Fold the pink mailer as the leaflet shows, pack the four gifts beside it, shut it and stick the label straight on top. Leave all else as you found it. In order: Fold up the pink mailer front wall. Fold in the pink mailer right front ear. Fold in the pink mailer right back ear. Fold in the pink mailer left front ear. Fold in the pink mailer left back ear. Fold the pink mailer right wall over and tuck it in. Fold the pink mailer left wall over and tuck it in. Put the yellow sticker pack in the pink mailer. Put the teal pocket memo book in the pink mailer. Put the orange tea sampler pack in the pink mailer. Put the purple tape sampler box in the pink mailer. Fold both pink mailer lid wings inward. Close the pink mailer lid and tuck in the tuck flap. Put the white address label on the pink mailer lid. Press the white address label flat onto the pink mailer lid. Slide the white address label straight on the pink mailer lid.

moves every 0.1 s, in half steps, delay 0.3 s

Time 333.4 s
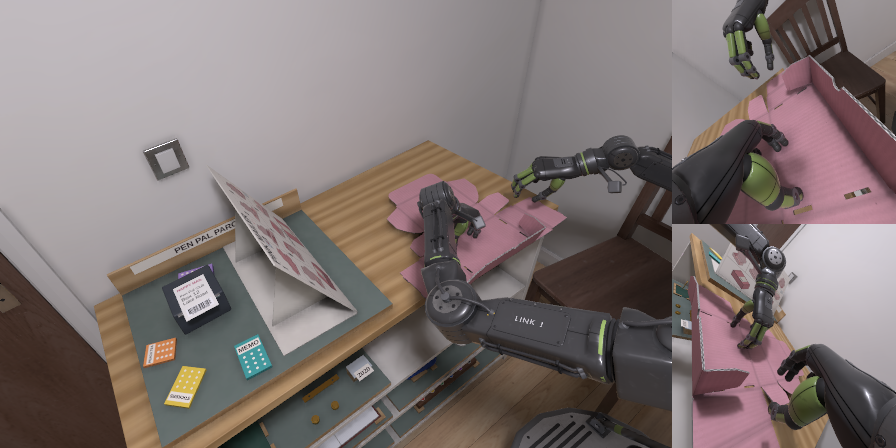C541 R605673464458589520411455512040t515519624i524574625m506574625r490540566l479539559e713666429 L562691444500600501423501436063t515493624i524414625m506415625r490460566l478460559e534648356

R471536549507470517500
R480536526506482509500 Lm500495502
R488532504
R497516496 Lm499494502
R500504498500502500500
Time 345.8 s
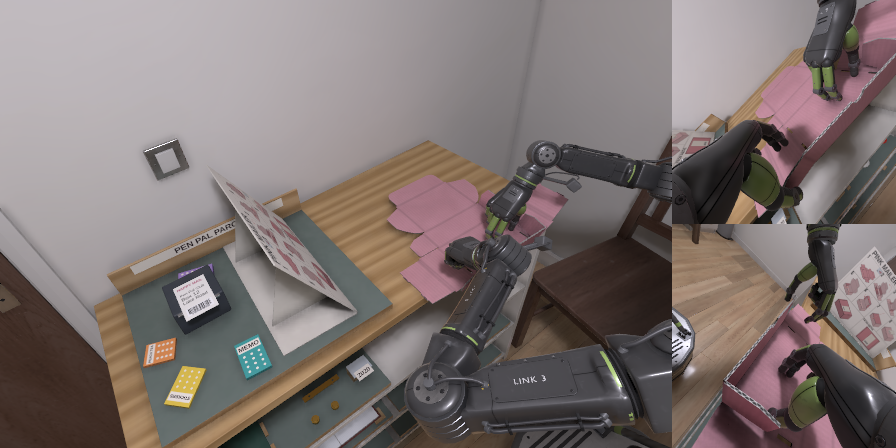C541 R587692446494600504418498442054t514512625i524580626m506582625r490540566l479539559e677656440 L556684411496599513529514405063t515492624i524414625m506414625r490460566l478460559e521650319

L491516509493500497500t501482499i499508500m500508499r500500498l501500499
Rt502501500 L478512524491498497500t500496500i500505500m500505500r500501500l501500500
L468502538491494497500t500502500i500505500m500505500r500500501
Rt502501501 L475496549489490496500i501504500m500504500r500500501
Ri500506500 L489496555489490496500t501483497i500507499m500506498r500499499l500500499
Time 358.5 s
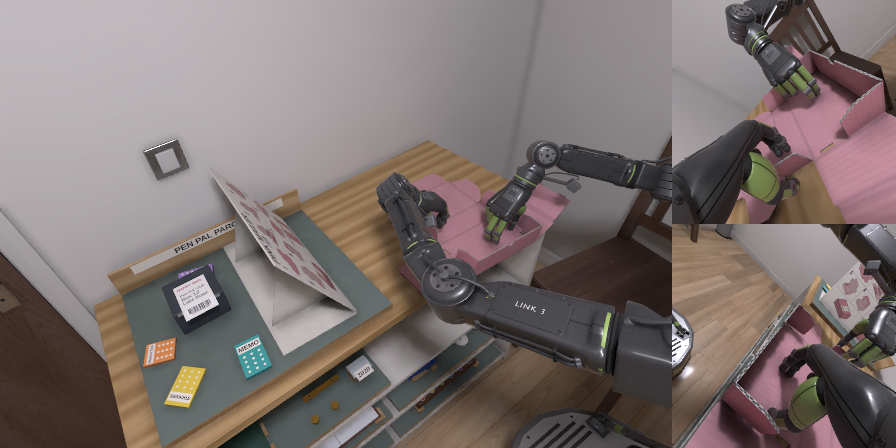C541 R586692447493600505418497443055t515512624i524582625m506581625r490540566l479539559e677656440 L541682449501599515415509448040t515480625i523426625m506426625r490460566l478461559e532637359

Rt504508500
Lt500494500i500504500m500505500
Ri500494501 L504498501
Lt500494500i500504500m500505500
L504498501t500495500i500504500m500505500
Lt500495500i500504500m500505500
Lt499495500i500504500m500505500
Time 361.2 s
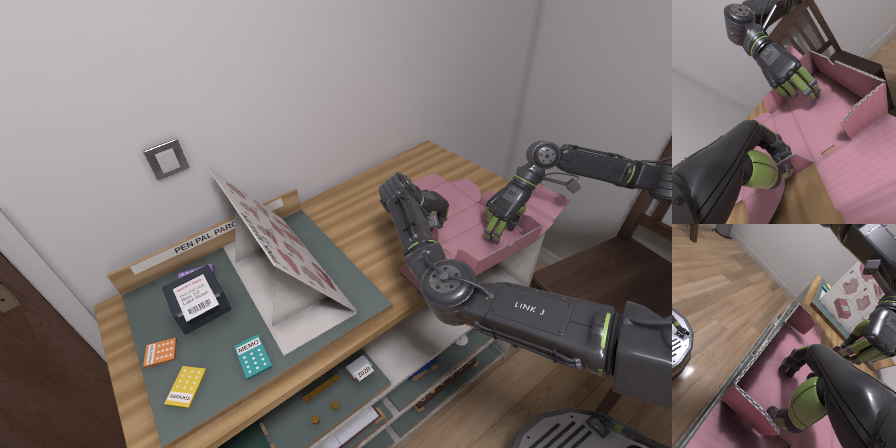C541 R586692447493600505418497443052t516513624i524580625m506581625r490540566l479539559e677656440 L542682449499598518415509449000t515459624i524446625m506446625r490460560l479460555e532638359

Ri501501500 L518502473543496526500
Rt500501500 L520504474543496526500r499499499l500499498
Ri501502500 L521506476536496523500
L523510478529492520500
Rt500500501i500502501 L530514483518484513500r500499499
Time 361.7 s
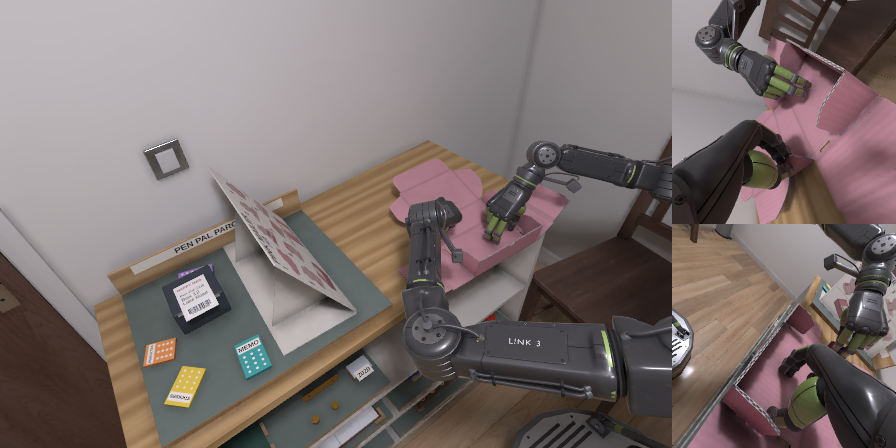C541 R586692446494600505418497443052t515514624i524580625m506581625r490540566l479539559e677656440 L545681444477583551415508448000t514459624i524446625m506445626r490459557l479459552e522642337

L532516487509476507500
Ri499503501 L531520491503472504500
Rt500499500 L529522493498468502500
L526524496498468500500t508479492m500514493r500499500
Rt501498500i499504500 L522524497498470498500
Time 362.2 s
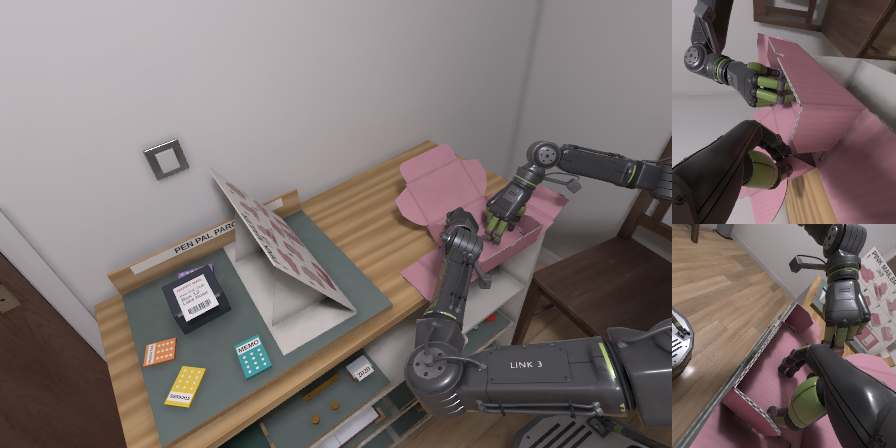C541 R587691446494600505418497443051t515514625i525580626m506581625r490540566l479539559e677656440 L550681440458566562422509438000t512458624i524447624m505445626r490458556l478459551e522650327

L520524497495470497500t511480492
Ri499505500 L518524497495470495500
Rt501497500 L516526499495474497500
L514526500496480499500t513480492i497509496m497515492
L511522502496484499500
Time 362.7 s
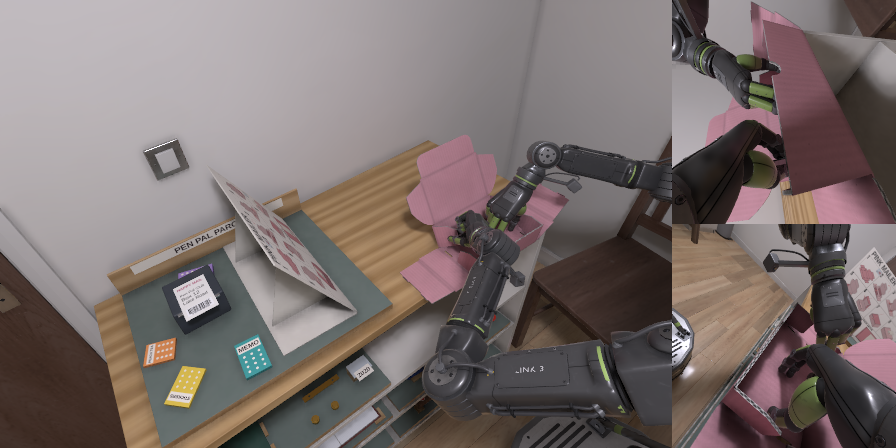C541 R587692446494600505418497442052t514514624i524580625m506581625r490540566l479539559e677656440 L555684439443566549442510419000t510457624i524447625m508445626r490457556l478459551e530663331

Rt502496501i499506501 L507518503495490497500
L502514502495494497500
Lt513479491
Ri499507500 L502514502
Rt502495501
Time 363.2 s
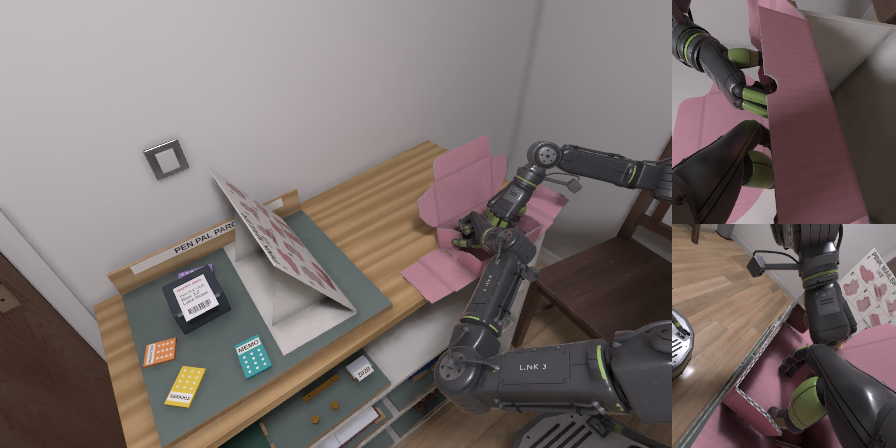C541 R587692446493600505418497442052t514514624i524580625m506581625r490540566l479539559e677656440 L557686439437566540454510412000t511458624i523446625m510445626r490457556l478459551e536669336

Rt503495501i499507500 Lt514479491m496515491
Ri500506500 L502514500496500499500
Rt502495500 L504514497498500502500m498514492
Rt502494500i501504500 L504514497501498506500m504511495
L504514497501498508500
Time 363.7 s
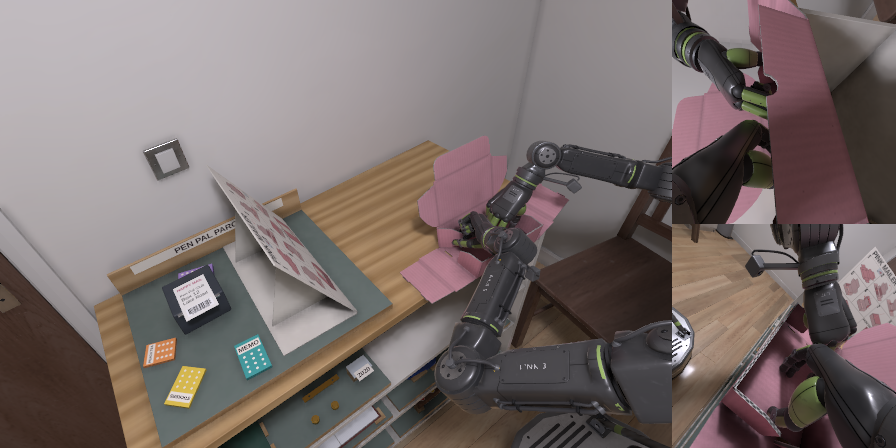C541 R586692446494600505418498442053t515514625i523583625m506581625r490540566l479539559e677656440 L557687439437567540455510411000t513458624i523446625m503445626r490457556l478459551e536669336

Ri501503500 L503516495501498508500
Rt502494500 L505516495501498508500t511479491i499511495m502513493
L506516497501498508500
Ri501502500
Rt501494500 Lt507479491m497513493
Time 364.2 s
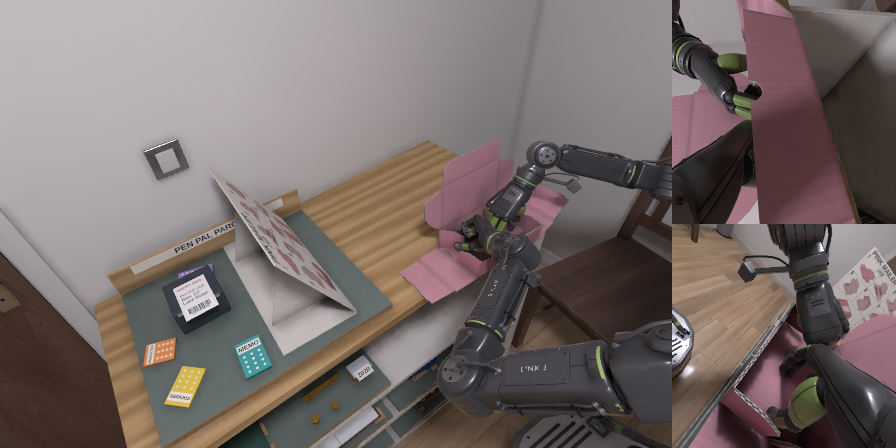C541 R586692446494600505418498443054t515513624i523583625m506581625r490540566l479539559e677656440 L558688438432561541455510411000t516458624i523445625m504446625r490457556l478459551e537671335

Rt501494501
Ri500502501
R508520501t500502501i500496501m500495500 Lm503510495
R511502502t500503500i500495500
R512476502500502500500t500504500m500495500 L502506500
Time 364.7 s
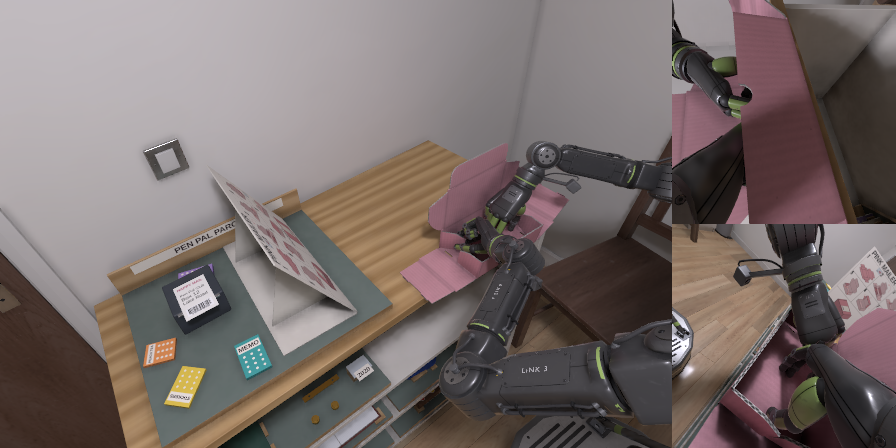C541 R586692446494600505418498443054t516513624i524582625m506581625r490540566l479539559e677656440 L558688438430558542455510411000t516459625i524446625m502447625r490457556l478459551e538672335

R511434494506508501500t500504500m500497500 L502506498t506478491m500511494
R516400489511516506500t500504500i500495500 L502506498
R543386503509522517500t500509499i499495500m500496499r500500499
R571396523500524526500t502525494i499487498m500488497r500500497l500500498 L504506497
R589438538493522534500t500508499i500496500m500496500r499500500l500500499
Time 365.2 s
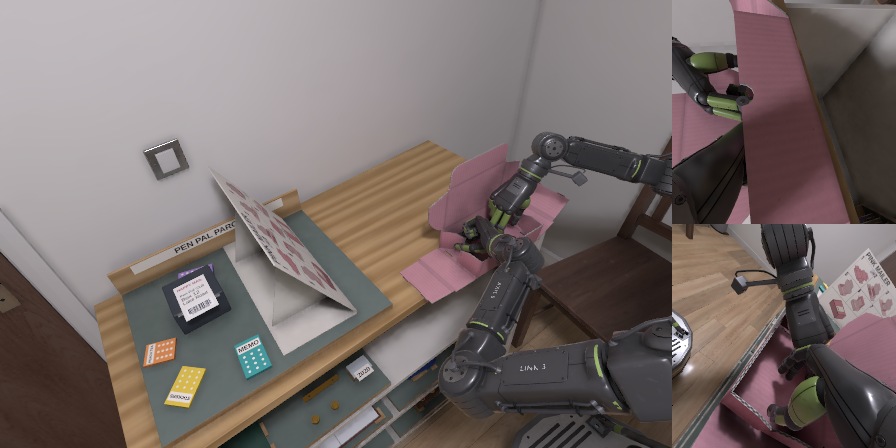C541 R588682446494599508416499446044t515517625i524578625m506575625r490540566l479539559e679654441 L558688439430558542455509411000t517459625i525446625m507447625r490457556l478459551e538672335

R595480548488516538500t499493501i501503500m500504501r500500501l500500501
R597496551486514541500r500500502
R595500550486514541500 L500506498
R591510548488514540500
R585524549488514540500 Lt504478491
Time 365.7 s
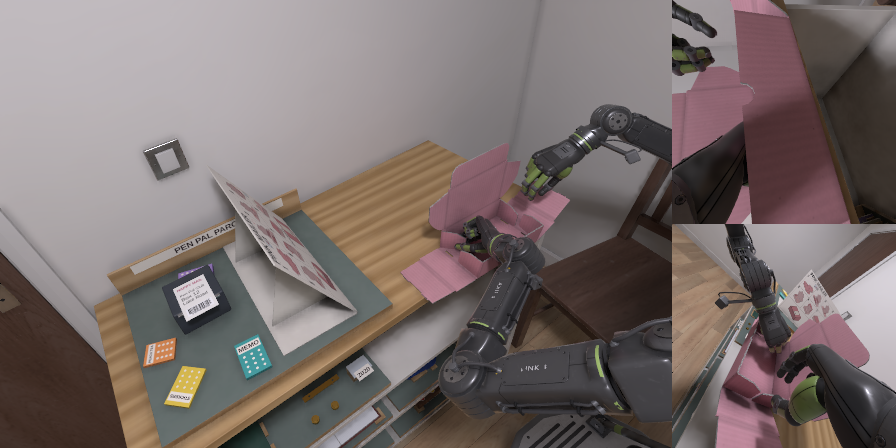C541 R608665455467594508411472464031t515526624i524572625m506572625r490540566l479539559e705653440 L558688438430558542455509411000t518459625i525446625m508447625r490457556l478459551e538672335

R579540550488514540500
R566552546490512536500
R535556529494508523500e503540467
R506552509
R489544498
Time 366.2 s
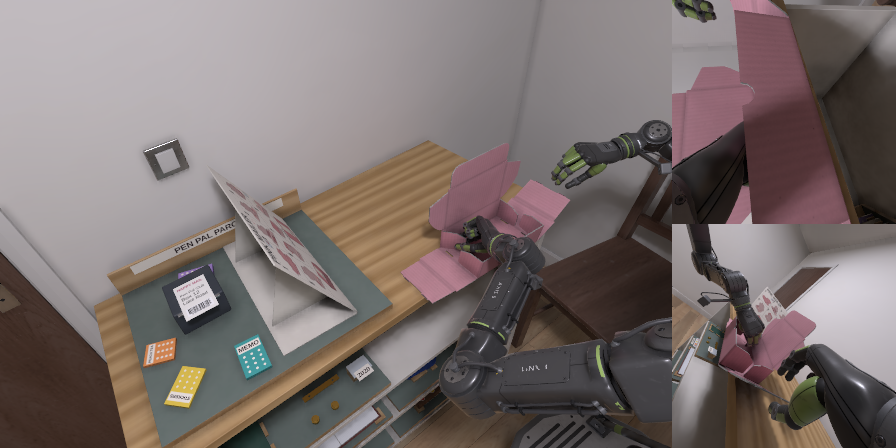C541 R631670469436577506424438480039t515520624i524574625m506574625r490540566l479539560e729661423 L558688438430558542455509411000t517459625i525446625m508447625r490457556l478459551e538672335

R487536492
R491520493
hold
R500498498
R500498498
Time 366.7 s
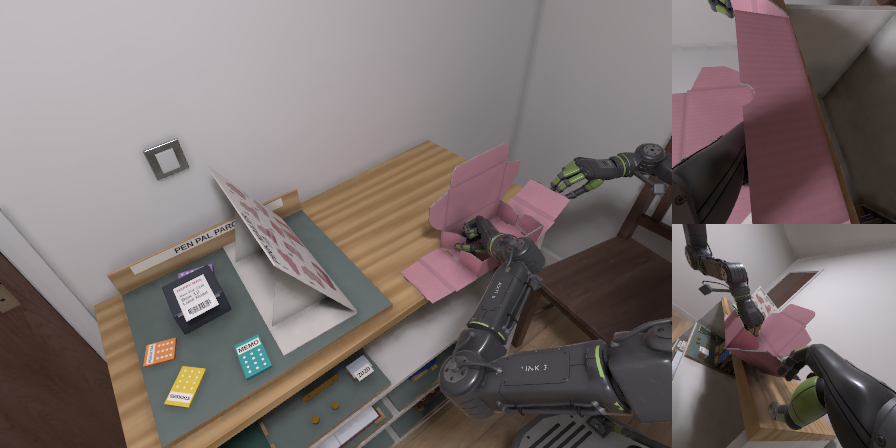C541 R632683471431572506428433483039t515520624i524574625m506574625r490540566l479539560e728669418 L558688438430558542455509411000t517459625i525446625m508447625r490457556l478459551e538672335

hold
L500504498t503478491i497511496
R495498495 L500502498
R482502487498498498500
R466504477
R452502469500496498500i500501501
R443498463500494498500
R439498459499492496500i501505501 Lm498508495
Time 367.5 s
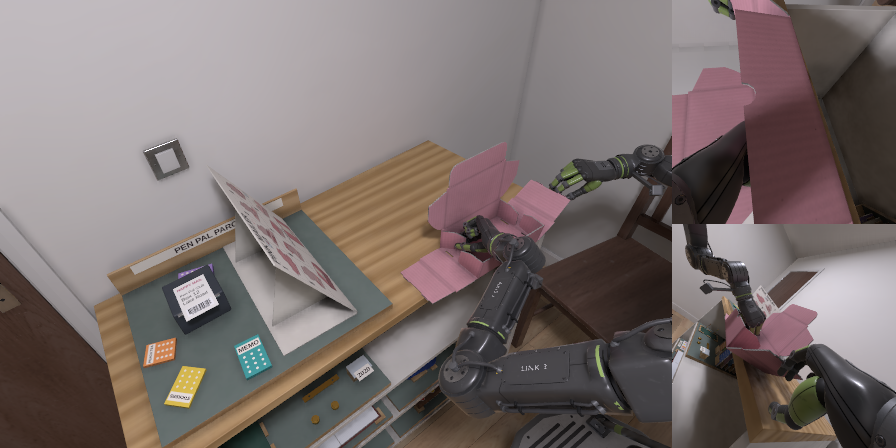C541 R631683470431572505428433483039t515520624i524573625m506574625r490540566l479539560e727669418 L558688438430558542455509411000t517459625i525446625m508447625r490457556l478459551e538672335

R437500462499490496500i502506501 Lt504474489i497510495m498506496
R452476477502492500500i501501500e475496520 L502506500498500500500
R462474478500492502500e479494518
R468478479499492504500i500499500m501500501
R471482480499494504500 L500504498
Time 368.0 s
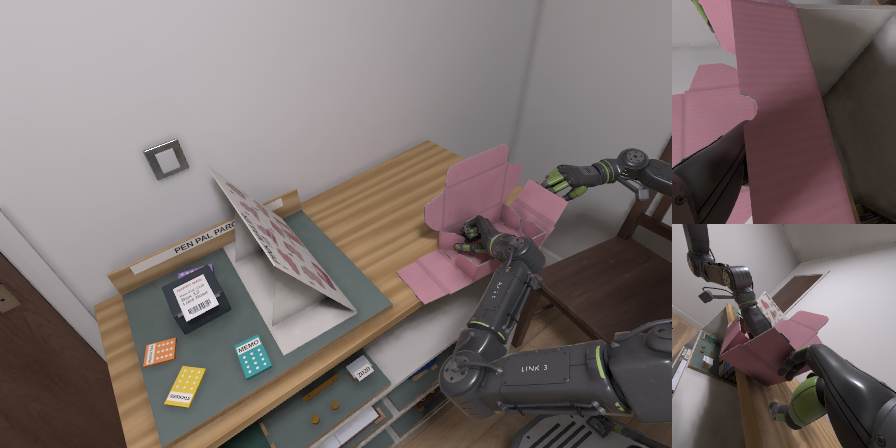C541 R618681463431572500429432480040t515520624i524575625m506574625r490540566l479539560e721672420 L558688438430558542455509411000t516461625i524447625m507448624r490457556l478459551e538672335

R473488482499496504500
R473492482501496504500
R475496484502496500500m500501500
R475498486501494496500
R475502486503492491500
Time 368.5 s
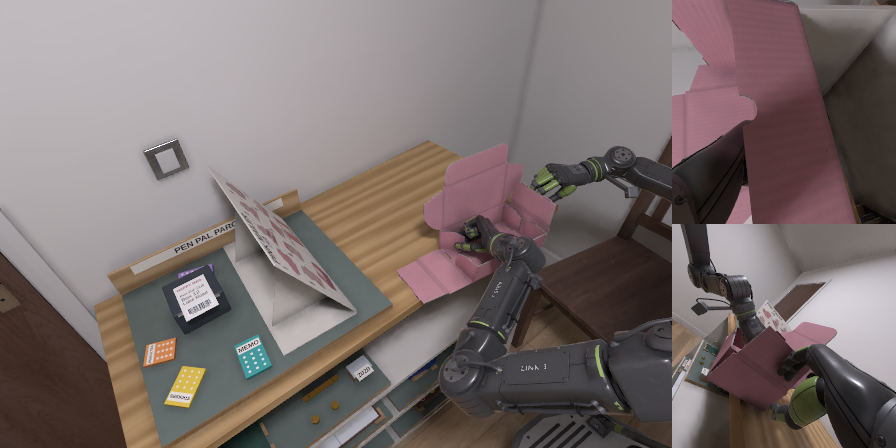C541 R609676458429570495433430477039t515520624i524574625m507573626r490540566l479539560e715672423 L559688438430558542455509411000t515460625i524446625m506447625r490457556l478459551e538672335

R478508487506492487500i500502500
R477516485509492480500
R477524485510492476500
R477528485514492471500i501502501
R479528485517492469500
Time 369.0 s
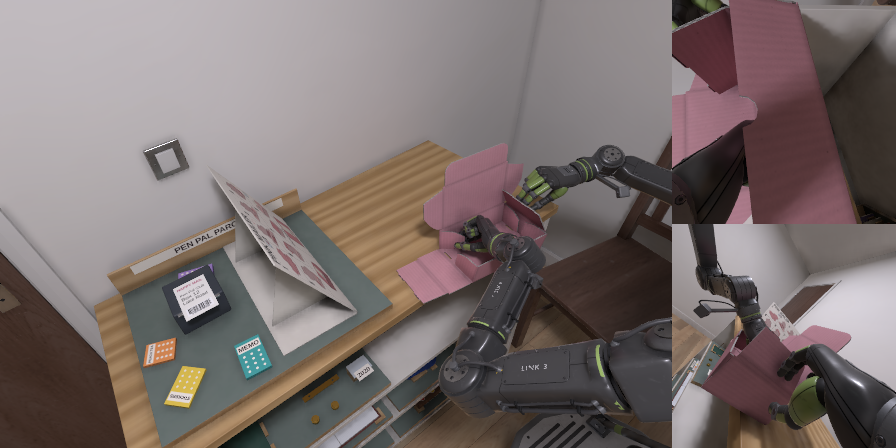C541 R603676454432573493431434471039t515520624i523572625m507574626r490540566l479539560e710671426 L559687438430558542455509411000t515460625i524446625m506447625r490457556l478459551e538672335

R484526488523494464500
R489528494526496459500i501498500e477460532
R495524497526500461500
R502518498523502466500i500496499m500498499
R502510500513502480500i500496499
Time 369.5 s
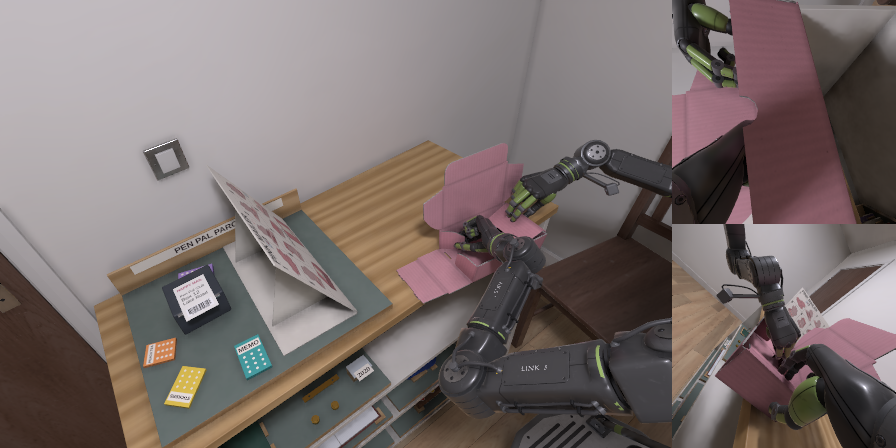C541 R597682451453588500420458458042t515520624i524577626m507576626r490540566l479539560e703664434 L558687438430558542455509411000t515460625i524446625m506447625r490457556l478459551e538672335

R502502500505500493500i499496499
Rm499499500
Ri499496500
hold
R502500498502504498500t500505500i500500501m500501500
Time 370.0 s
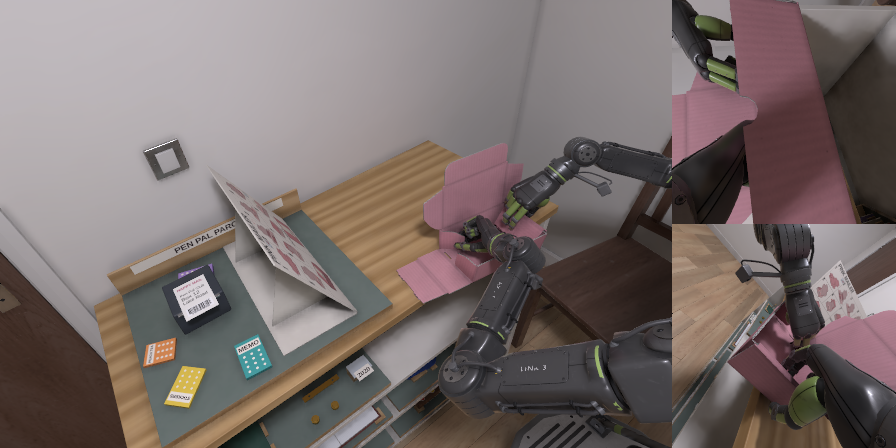C541 R597685451475596514413484454040t515520624i524575625m507574625r490540566l479539560e699658438 L558687438430558542455509411000t515460625i524446625m506447625r490457556l478459551e538672335

R499502492505514493500i500501500
R498500488509518491500i500501500
R498498490507512493500t500504500
R501500494503504495500t500504500m501500500
R503502493501500496500t500504500
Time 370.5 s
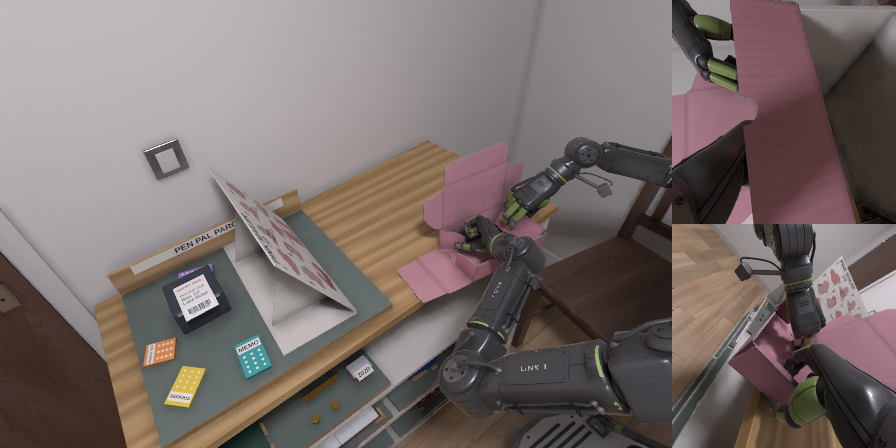C541 R597686451477596517411486457037t515523624i524576626m506574625r490540566l479539560e699658438 L559687438430558542454509411000t515459625i524446625m506447625r490457556l478459551e538672335

R503502493503500495500t500504500
R503500495503500495500t500504500
R504498497501500496500
R502498498501500496500t500503500m499500500
R502496498501500496500t500503500i500499500
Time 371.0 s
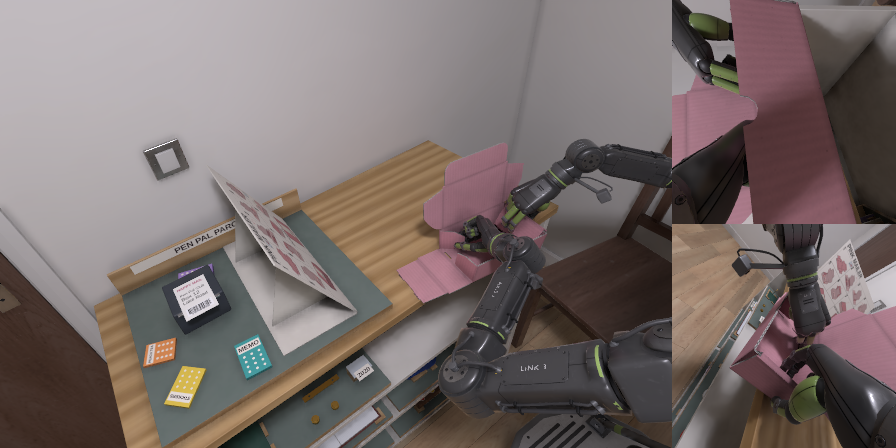C541 R597686449483596522408492462033t515528624i524577626m507575625r490540566l479539560e698657439 L559687438430558542454509411000t515459625i524446625m506447625r490457556l478459551e538672335

Rt500503500
R502496498t500503500
R502496500t500503500m501500500
R502494500t500501499i500498500m501499500
R500492500t502517493i499489498m500491497r500501498l500500498
